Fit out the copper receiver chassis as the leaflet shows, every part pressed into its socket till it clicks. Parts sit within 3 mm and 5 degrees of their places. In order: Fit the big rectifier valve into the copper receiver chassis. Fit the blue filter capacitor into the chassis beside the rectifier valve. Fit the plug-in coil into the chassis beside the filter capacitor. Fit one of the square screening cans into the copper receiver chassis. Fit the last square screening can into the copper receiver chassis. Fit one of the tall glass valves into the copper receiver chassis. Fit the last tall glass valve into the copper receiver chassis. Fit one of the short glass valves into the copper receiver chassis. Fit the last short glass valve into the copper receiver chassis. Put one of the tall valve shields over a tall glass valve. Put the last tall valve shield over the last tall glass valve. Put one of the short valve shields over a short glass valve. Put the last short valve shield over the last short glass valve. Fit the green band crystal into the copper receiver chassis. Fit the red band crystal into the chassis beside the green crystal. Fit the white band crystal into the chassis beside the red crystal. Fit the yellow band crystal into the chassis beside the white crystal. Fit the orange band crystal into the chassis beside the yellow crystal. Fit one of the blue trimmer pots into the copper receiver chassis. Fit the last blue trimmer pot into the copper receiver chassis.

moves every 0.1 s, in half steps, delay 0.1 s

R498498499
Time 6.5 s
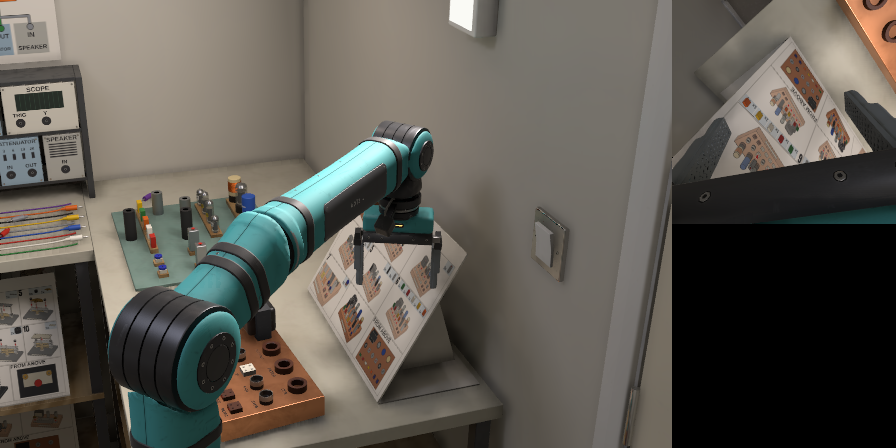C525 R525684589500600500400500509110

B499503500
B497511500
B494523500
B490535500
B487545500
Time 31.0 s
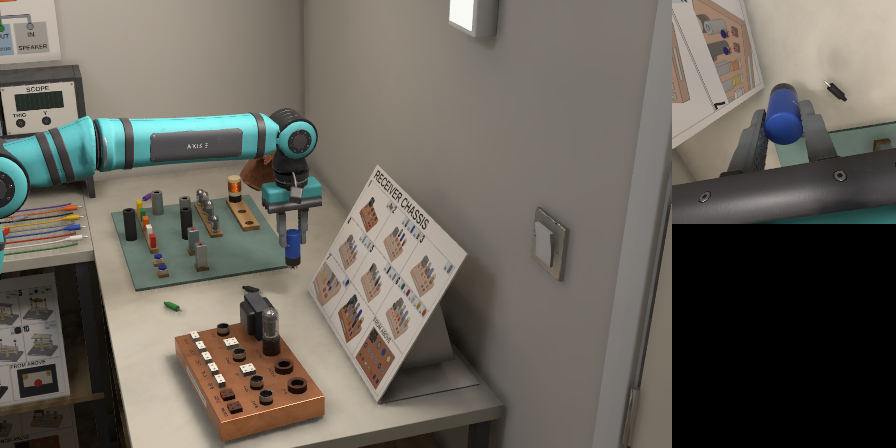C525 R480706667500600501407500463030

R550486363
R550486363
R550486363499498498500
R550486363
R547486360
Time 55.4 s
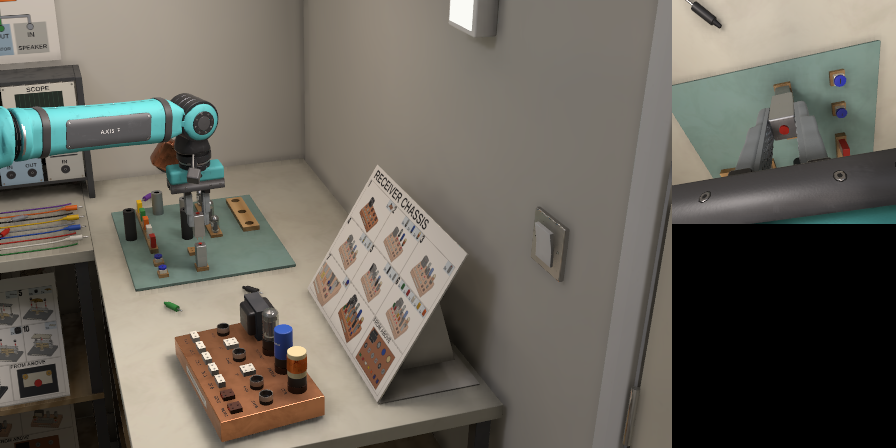C525 R429705687500600501407500464021

R538502365500498500500
R538502365500498500500
R538502365
R538500365498498499500
R538500365498498499500
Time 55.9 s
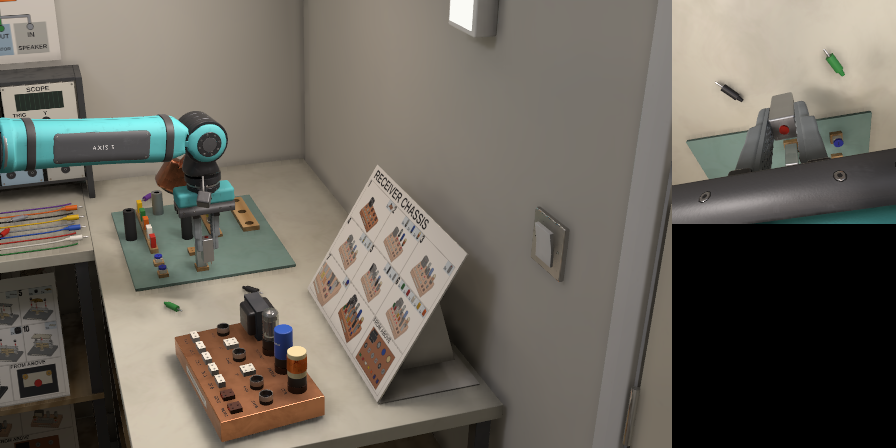C525 R437705660500600501407500462021

R538500363498496499500
R538502363
R540502364
R540502364498498499500
R540502364
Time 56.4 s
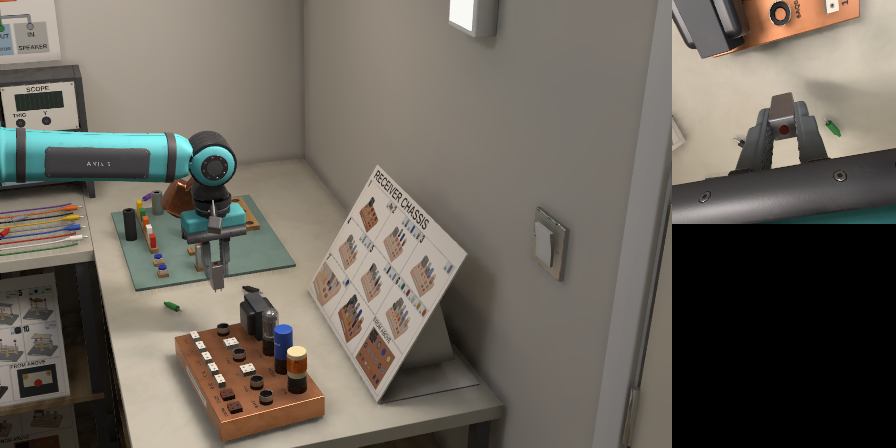C525 R445706632500600501408500461021

R539508367498498501500
R537514374498498501500
R530524394
R519534427498498499500
R510532459
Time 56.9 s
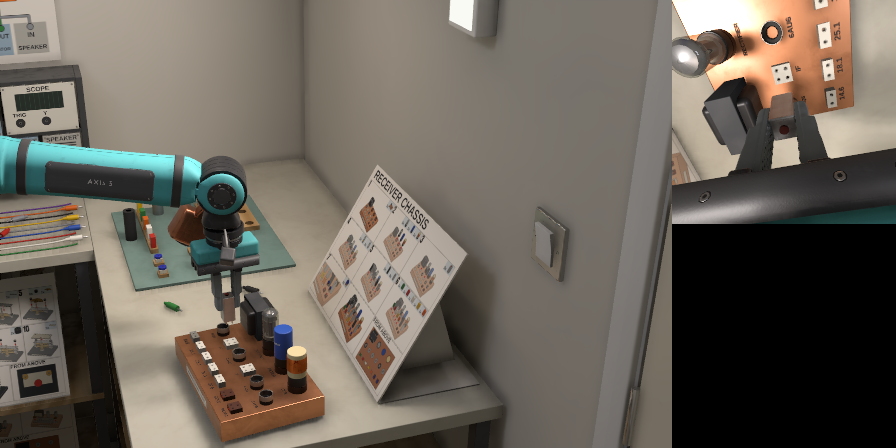C525 R452709609500600501409500459021

R503522482
hold
hold
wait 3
R498500499
R498504499
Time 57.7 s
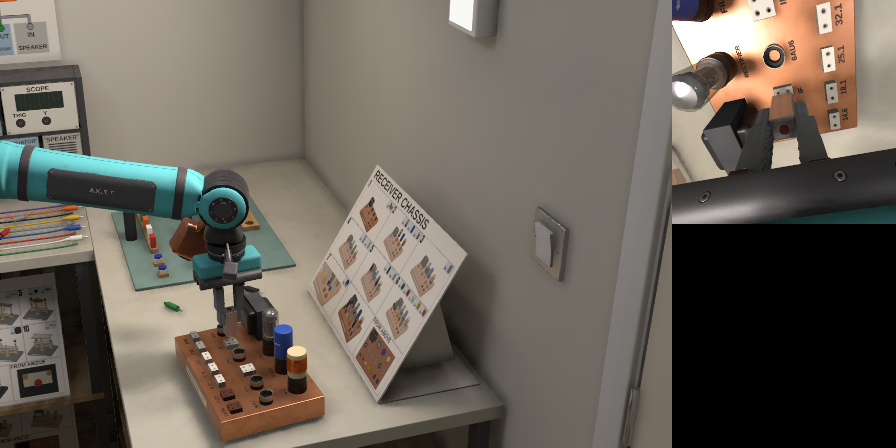C525 R453713607500600500409500459021

R498508499
R498510499
R498512499
R498512499
R499512498
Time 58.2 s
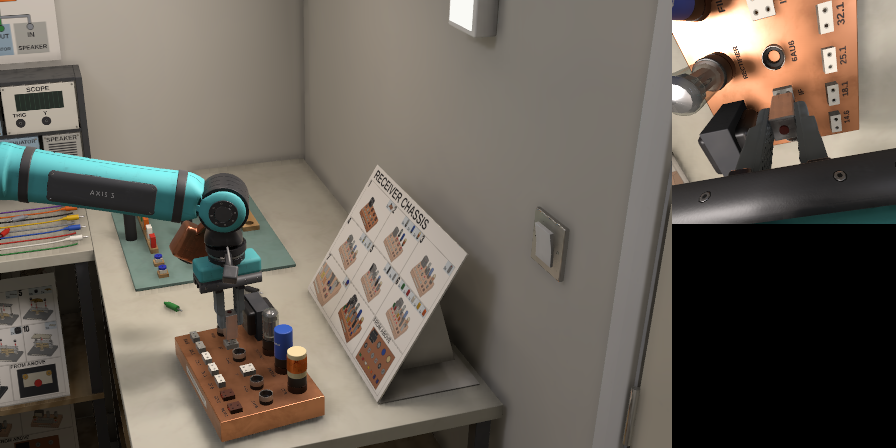C525 R453715607500600500409500459021

R499512498
R499514498
R498514499
R498518499
R498522499
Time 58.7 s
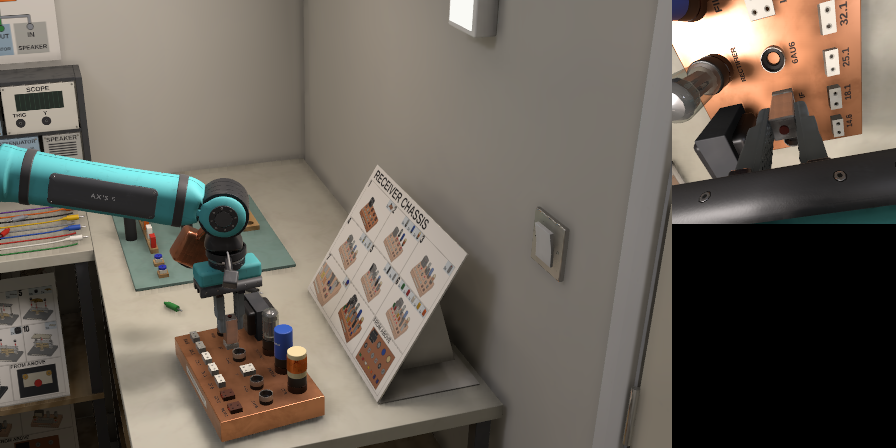C525 R453716607500600500409500459021

R498526499
R498530499
R499498498
hold
hold
hold
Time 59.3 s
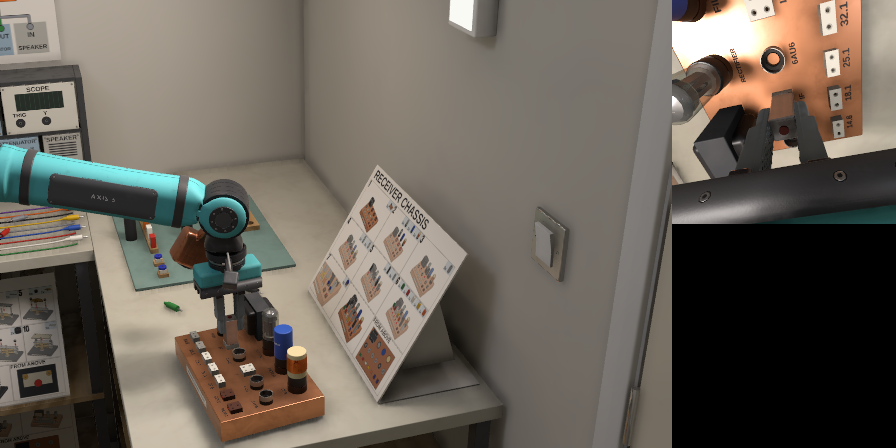C525 R453717607500600500409500459021

hold
hold
R498496501500500500515
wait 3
R498488499
R495472504
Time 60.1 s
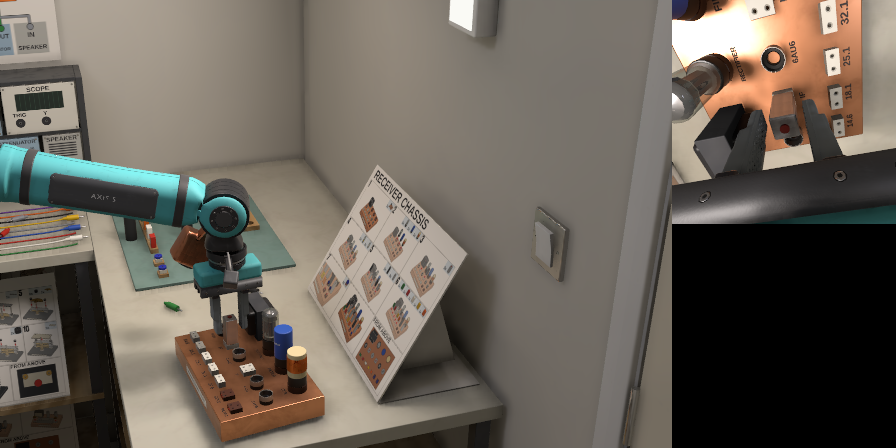C525 R453716607500600500409500459036

R486460523
R472460559502502499500
R457468591
R445480615500504500500
R442490624
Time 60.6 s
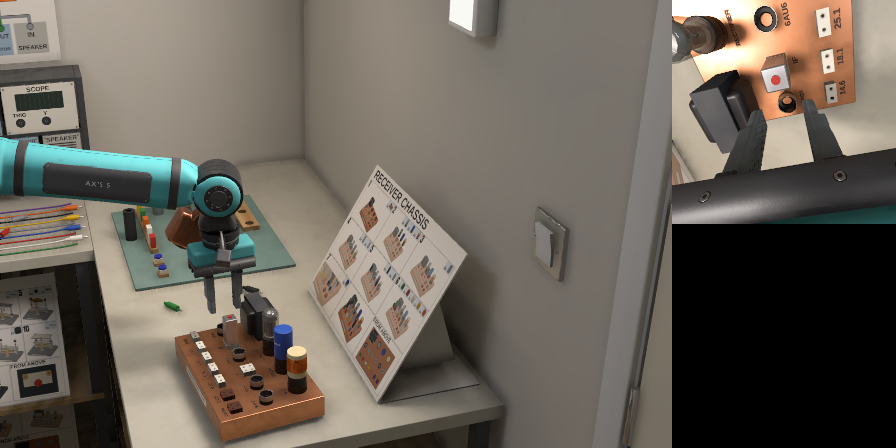C525 R447710620500600500408500460036

R439496629500504500500
R439498629
R437498630502504501500
R440498631
R442498633
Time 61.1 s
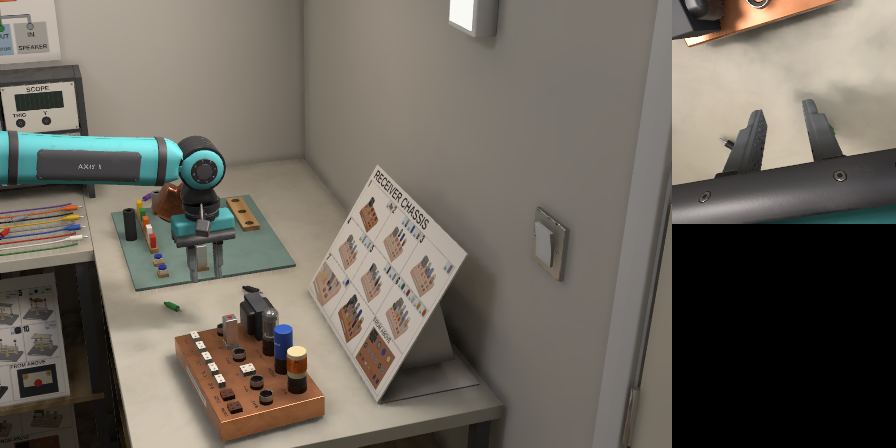C525 R436710646500600499407500463036

R447498635502502499500
R455498639502504499500
R466498640
R477498643502504501500
R486502640
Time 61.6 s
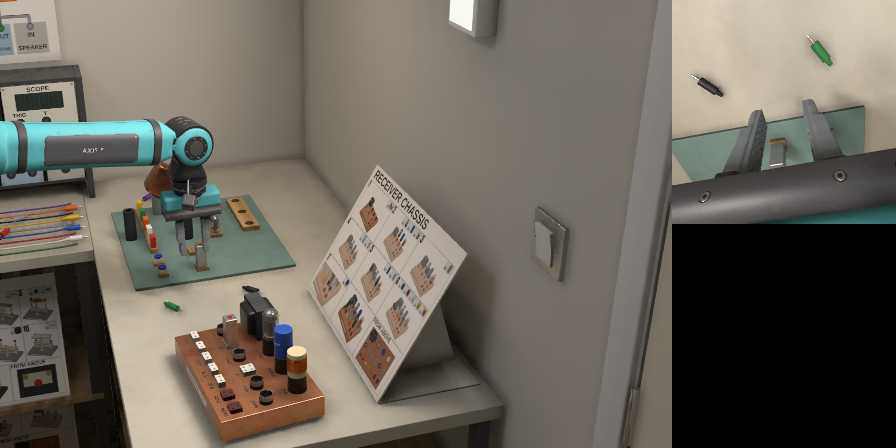C525 R428709675501600499406500465036

R492508636502504501500
R495518614
R496528583
R498530547
R498520521
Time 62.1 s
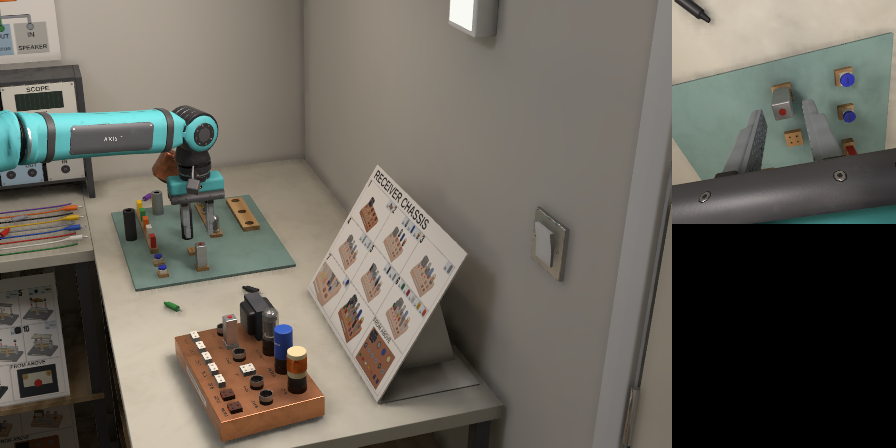C525 R427714696500600499406500466036

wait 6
R499498498
hold
hold
R498508499
R498520499
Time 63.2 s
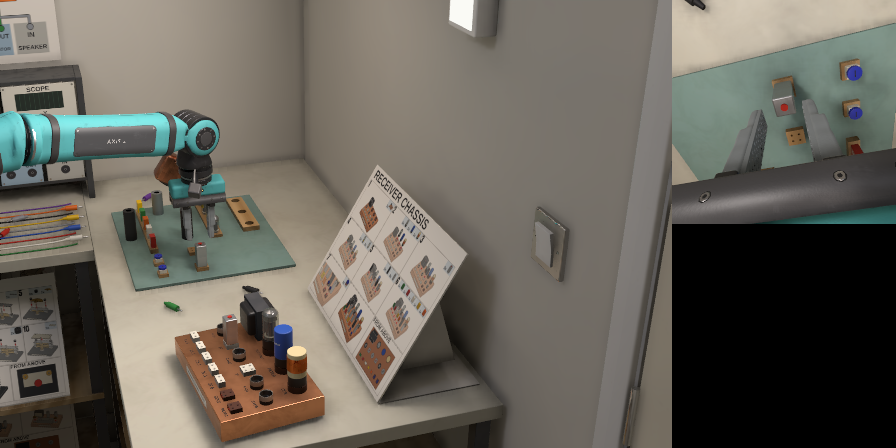C525 R427715697500600500406500466036

R498534499
R498544499
R498542499
R497536497
R498522499
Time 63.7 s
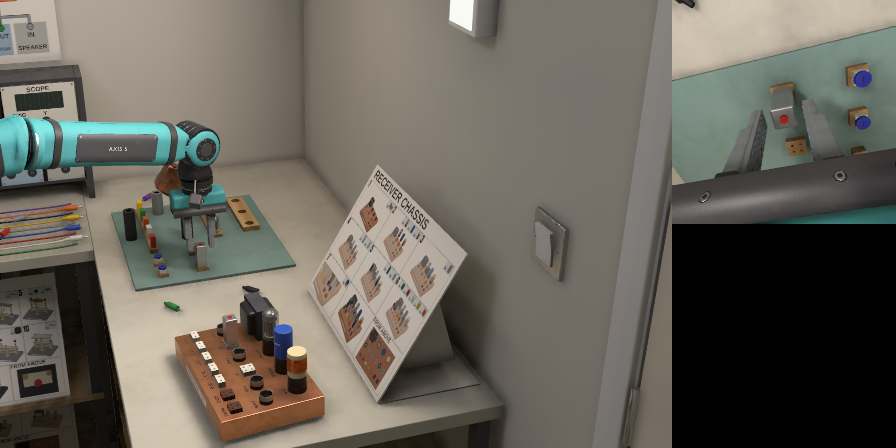C525 R427723698500600500406500466036

hold
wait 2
R499498498
hold
R499498498500500500464
hold
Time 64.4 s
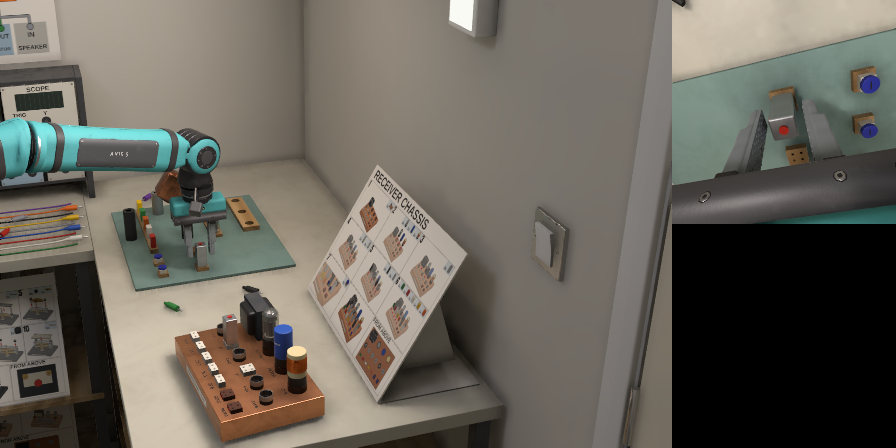C525 R427725697500600500406500466036

hold
hold
R497488497
R497470497
R499452477
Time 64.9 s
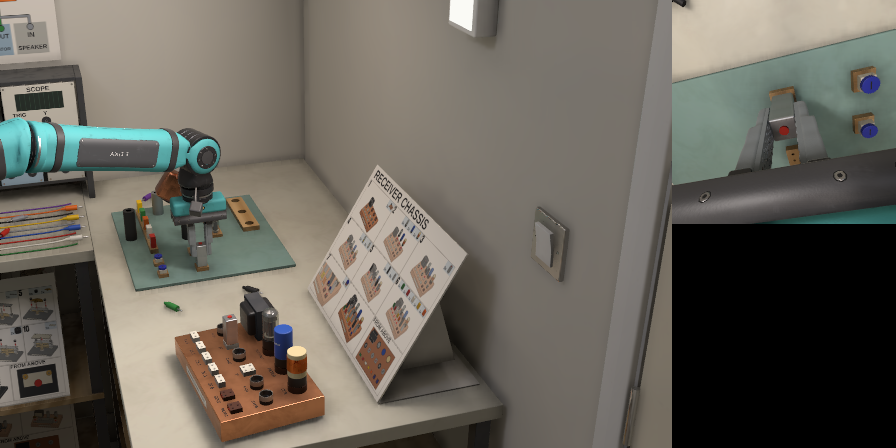C525 R427724697500600500406500466021

R502442445
R505442408500498500500
R507450381
R510460367
R512466360499498498500
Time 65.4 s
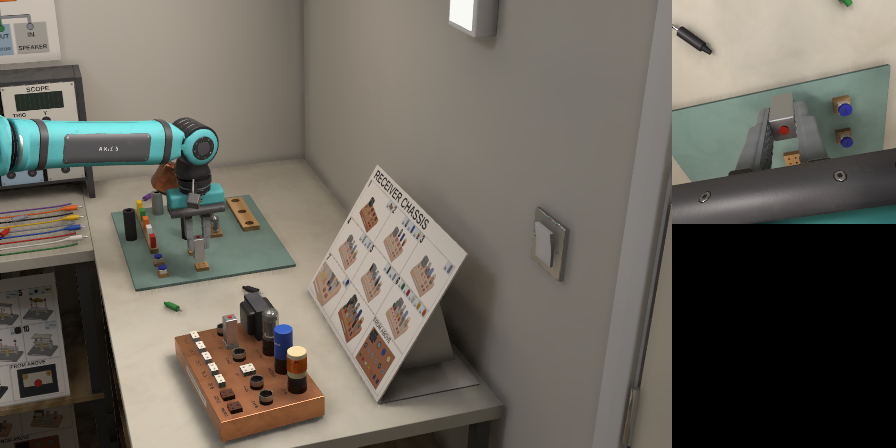C525 R428714680500600501406500465021

R517470359
R524470359498496499500
R533470360
R542472364
R546472364498498501500
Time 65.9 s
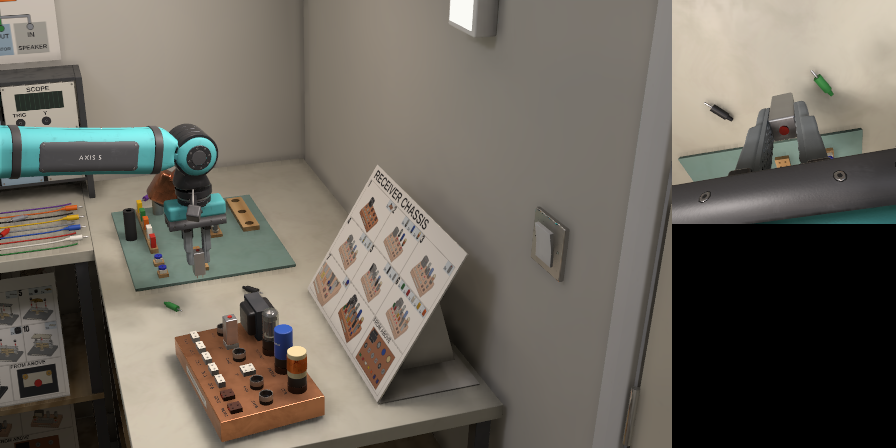C525 R434708652500600501407500464021

R551472367
R556470368498498499500
R556470368498498499500
R556470368498496499500
R556472368
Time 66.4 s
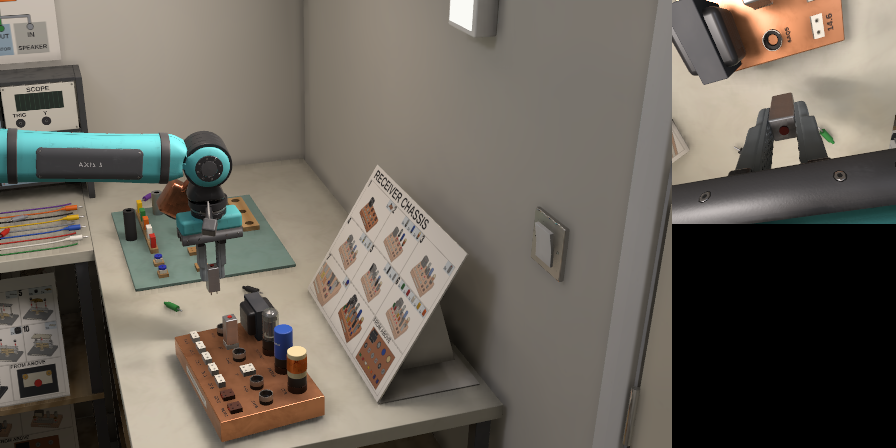C525 R445703626500600501408500462021

R558470367
R558472367498498499500
R558478367
R556494368498498501500
R550520382498498501500
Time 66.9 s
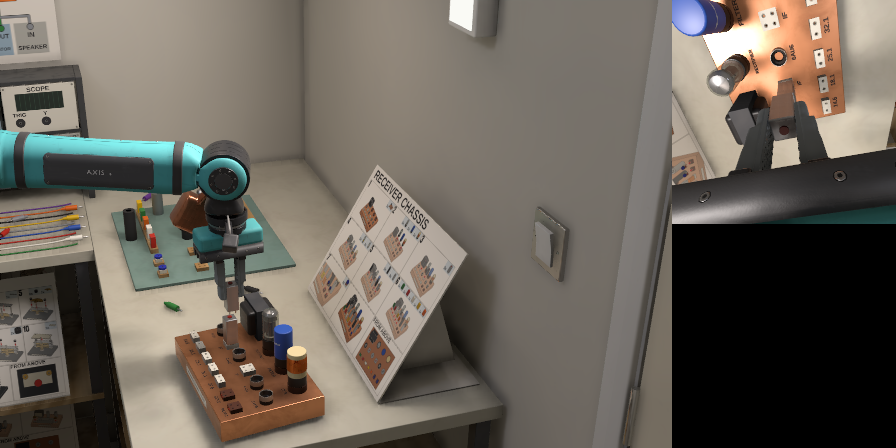C525 R457698599500600501408500460021

R540558404
R526578435498498499500
R514578462499498498500
R505558484
R500532494
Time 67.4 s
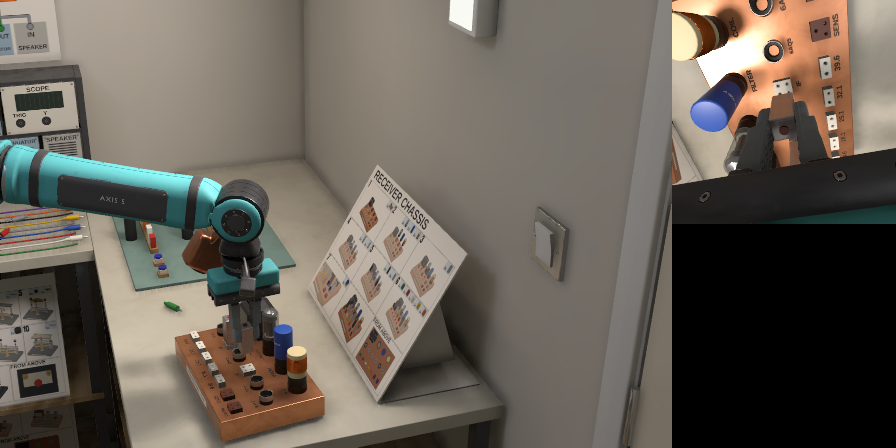C525 R462711586500600500409500459021

hold
hold
R499498498
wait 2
R498502499
R498506499
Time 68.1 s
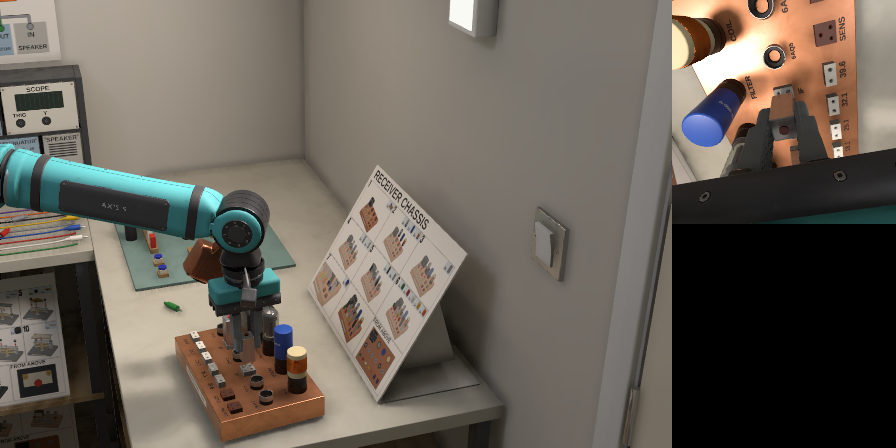C525 R462713586500600500409500459021

R498510499
R499510498
R499512496
R497512497
R498512499
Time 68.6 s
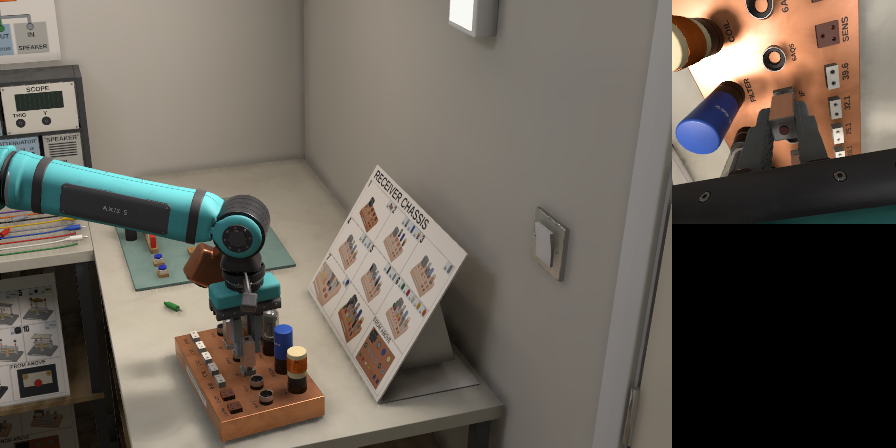C525 R462715586500600500409500459021

R498512499
R499512498
R499514498
R499518498
R499524498
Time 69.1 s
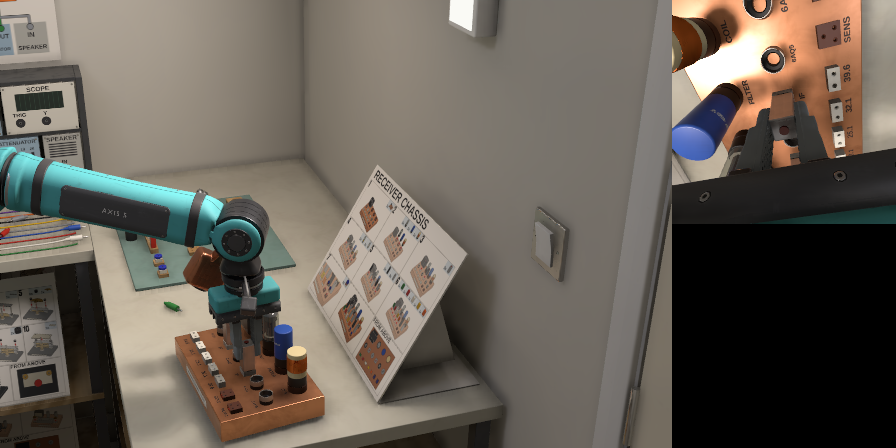C525 R462717586500600500409500459021

R499526498
R499530498
R499498498
hold
hold
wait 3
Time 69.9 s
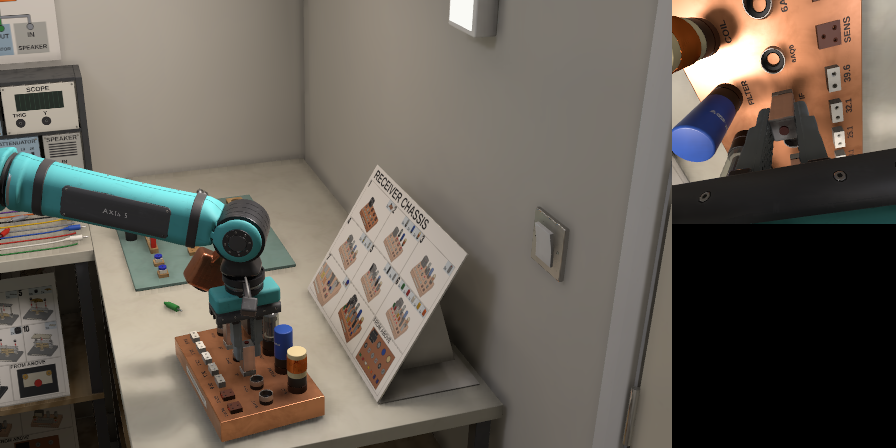C525 R462717586500600500409500459021

R499498498500500500512
hold
hold
hold
R498488499
R496470501
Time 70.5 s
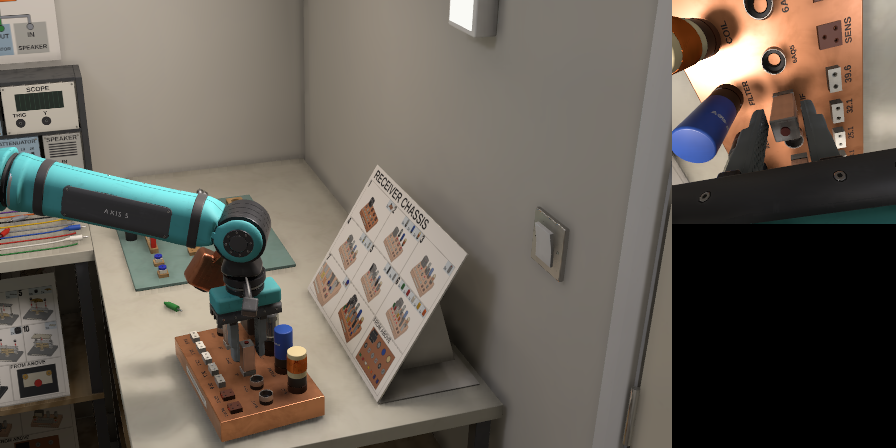C525 R463717586500600500409500459033

R489454518
R479442546
R463446578
R454460604500502500500
R447478621
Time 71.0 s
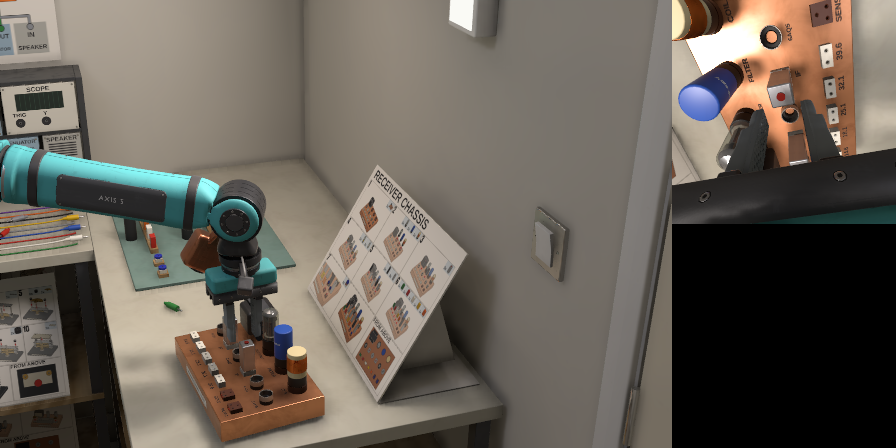C525 R459708594500600500409500459033

R445492628
R444498630
R444500630502502499500
R446498632
R449498633
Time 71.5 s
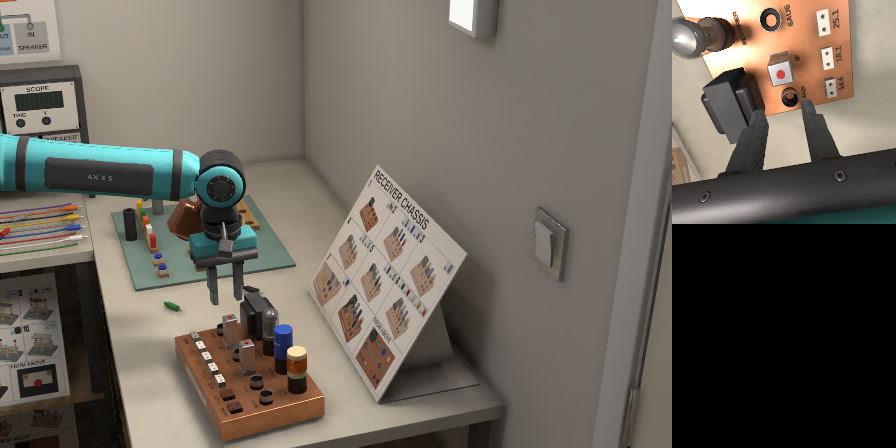C525 R448706620500600499408500461033

R453500634
R458500636502502501500
R462500637
R467500640
R472500640502502499500
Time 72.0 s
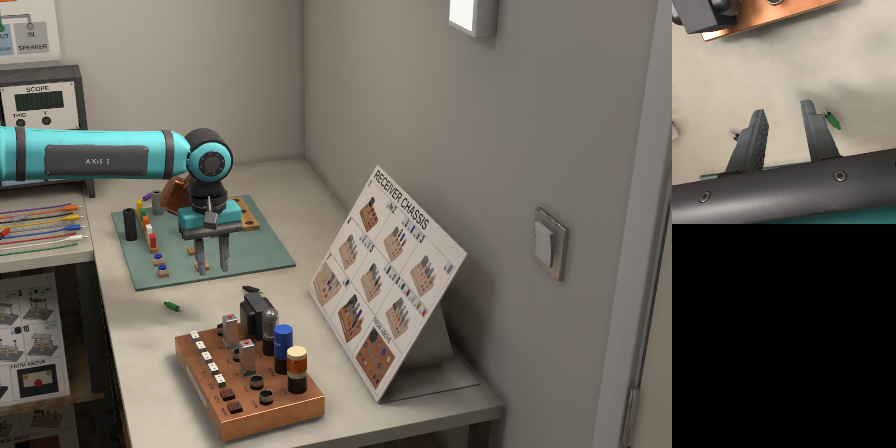C525 R440707648500600499408500462033

R474500640
R474500640502502499500
R474500640
R474500640502502501500
R474500640
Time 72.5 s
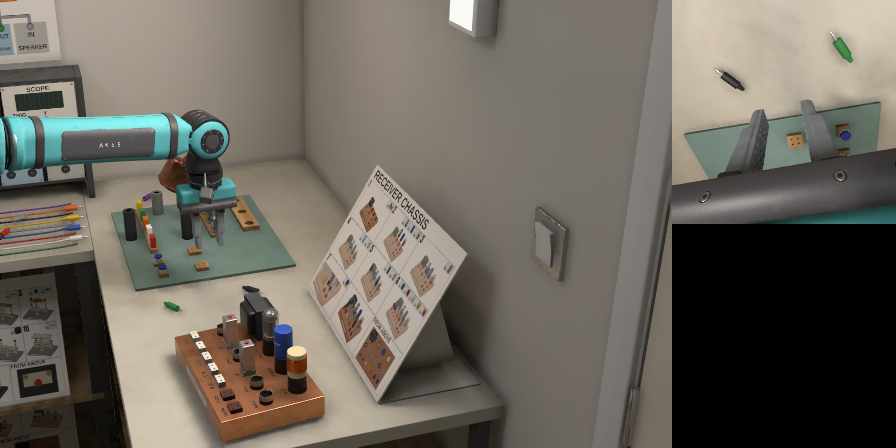C525 R435707677501600499407500463033

R474500640
R474500642
R474500642502502499500
R474500642
R474500640
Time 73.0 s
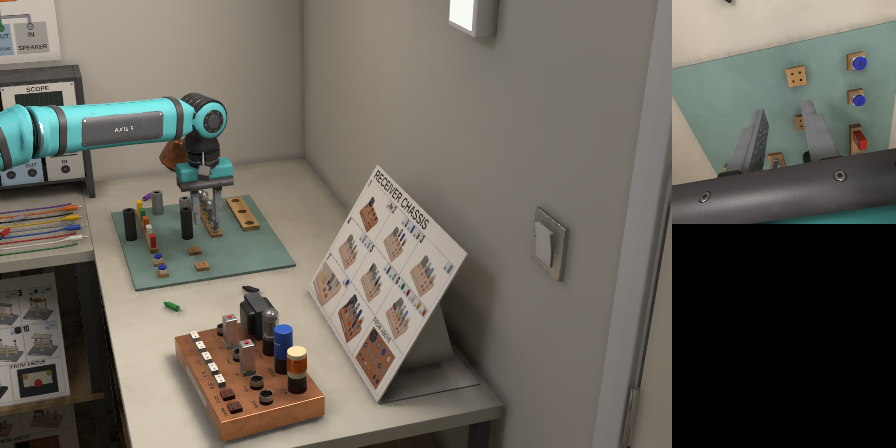C525 R430707706500600500407500464033

R474500640
R474500640501502502500
R474498642
R474500642
R474500640502502499500
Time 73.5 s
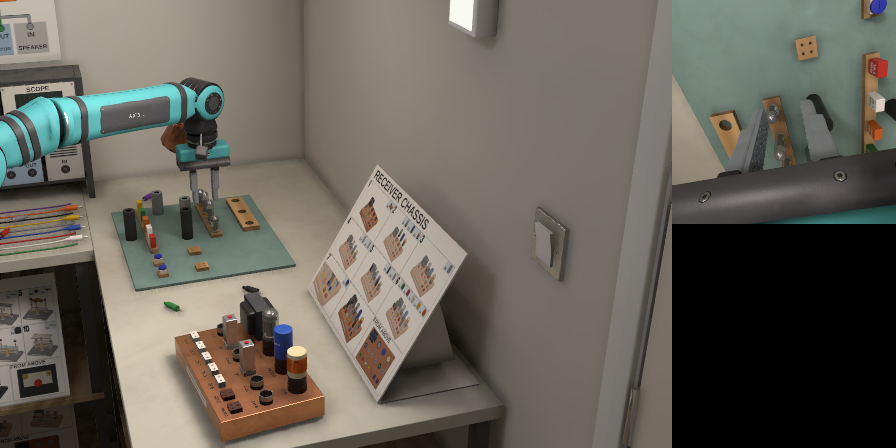C525 R425707735500600499406500465033

R473504636
R475510631502502499500
R479518609
R484528578
R490526543
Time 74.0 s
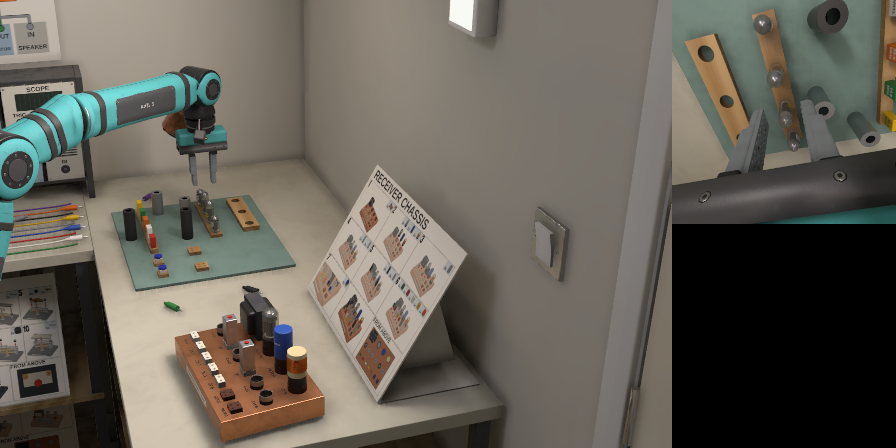C525 R421710761500600499406500466033

R493516519
hold
hold
hold
hold
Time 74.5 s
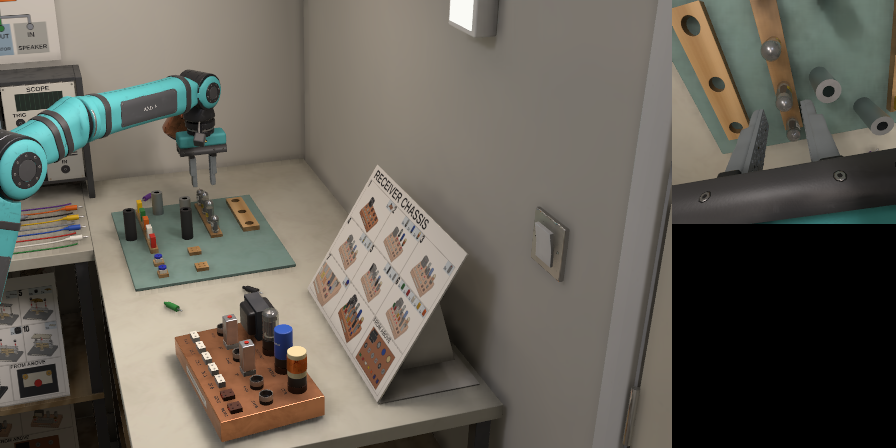C525 R420713765500600500406500466033

R498510499
R498522499
R498540499
R498550499
R498550499
R498542499
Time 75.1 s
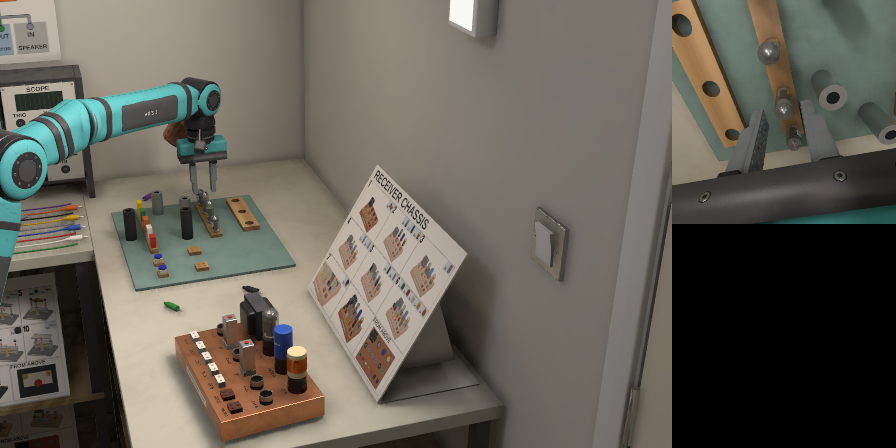C525 R420720765500600500406500466033

R498526499
hold
hold
hold
hold
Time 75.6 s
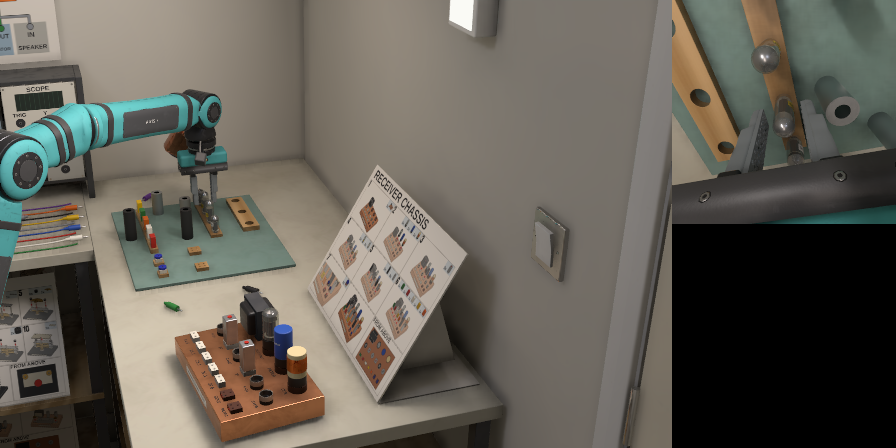C525 R420724765500600500406500466033

R498496499500500500480
hold
hold
hold
R499486496
R499468496500500500494
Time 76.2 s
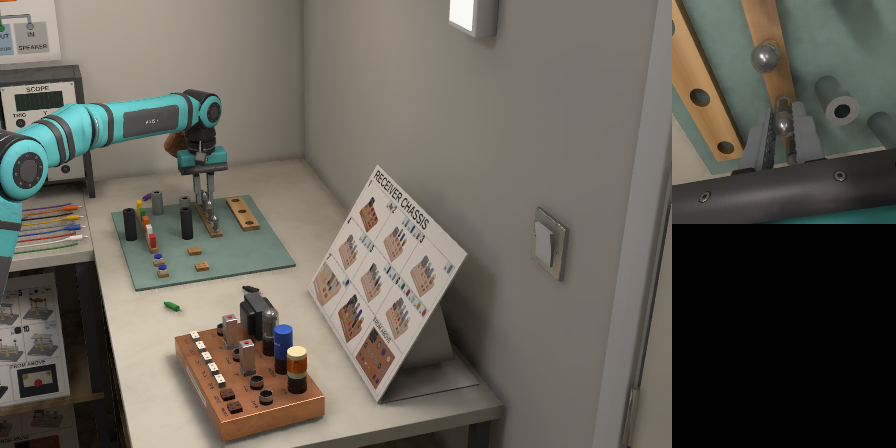C525 R420724765500600500406500466018

R499440496
R498408494
R502388480
R507382454500498500500
R513400421
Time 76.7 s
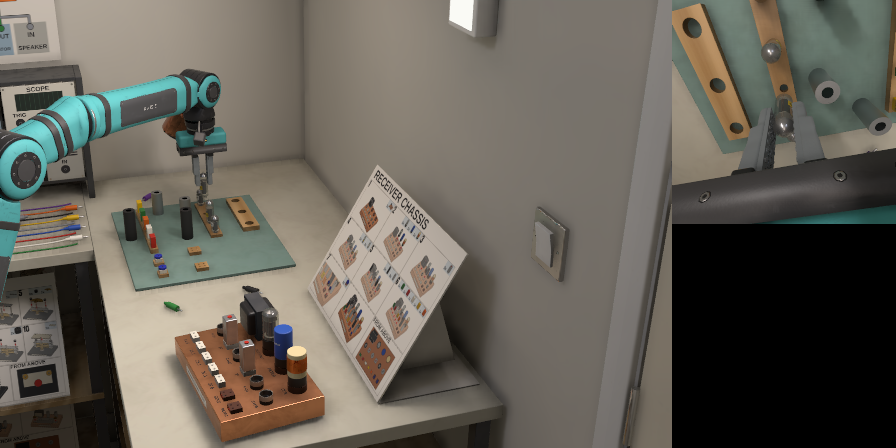C525 R420707763500600500406500466018

R517430392
R521460372500498500500
R524484361
R525496356499498498500
R525502356499498498500
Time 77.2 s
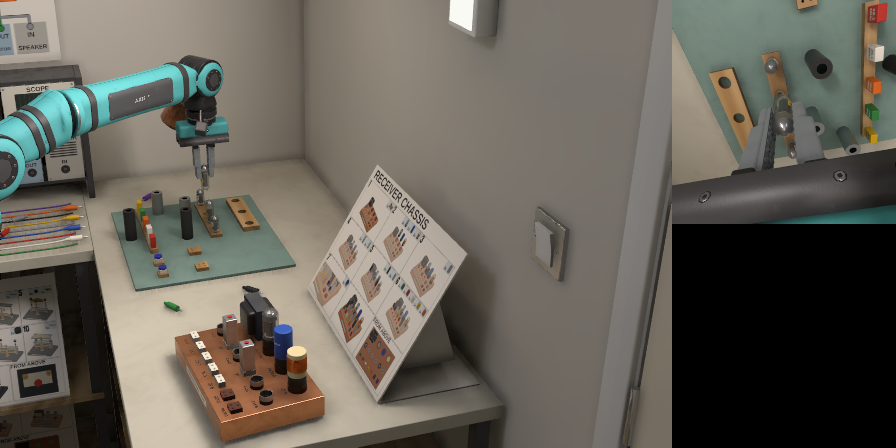C525 R425699738500600500407500464018

R525504356
R525504356500498500500
R525504356
R524502354498498501500
R525504356498498499500
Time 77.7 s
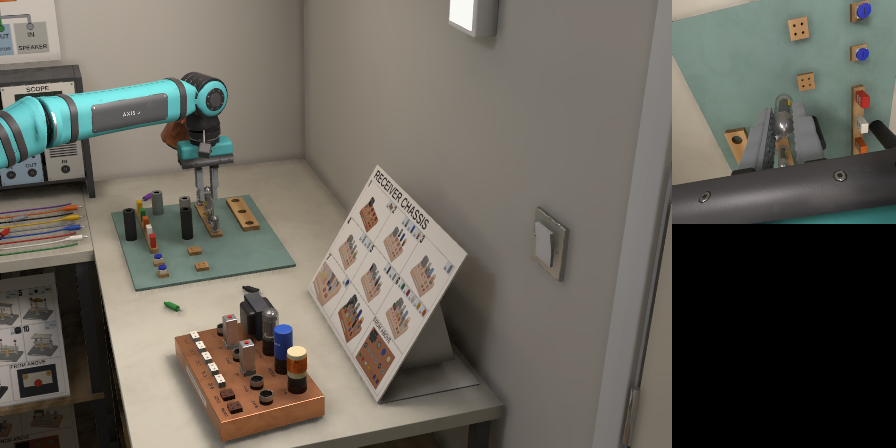C525 R431700709500600501407500463018

R525504356
R525504356499498498500
R525502356
R525502356500498500500
R525502356
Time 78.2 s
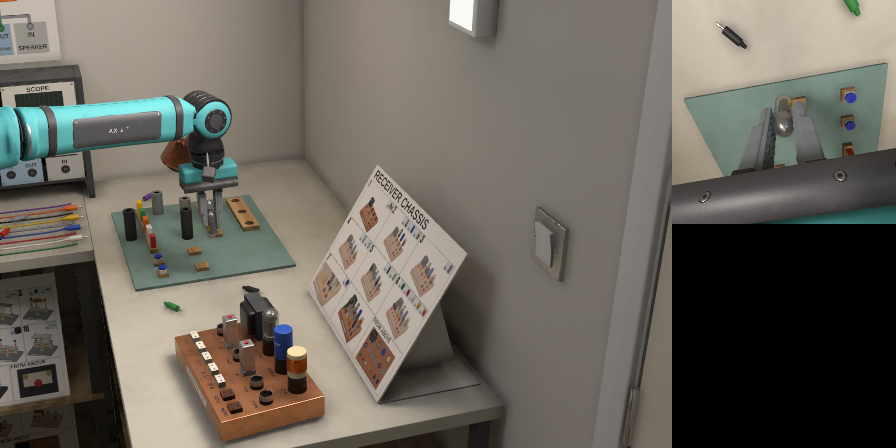C525 R436702680500600501408500462018

R527504356498498499500
R527504356498498499500
R526504354
R524502354
R526504354498498501500
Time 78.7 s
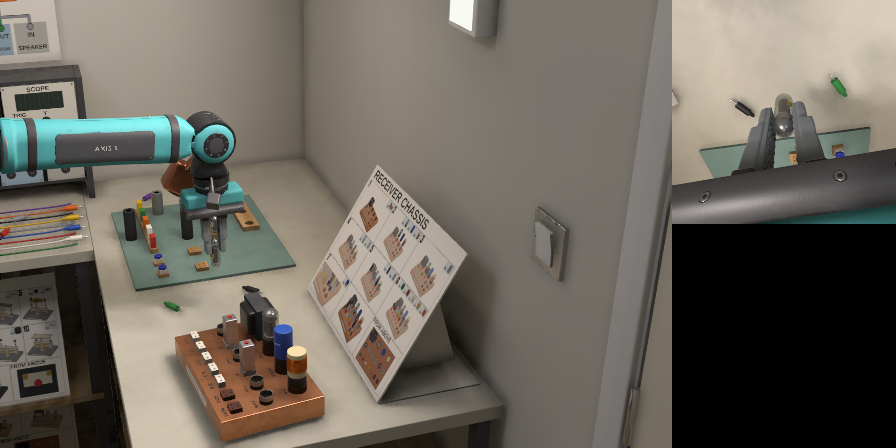C525 R442703651500600501408500461018

R527504356
R526508358498498499500
R525516365498498499500
R520524387
R515534420
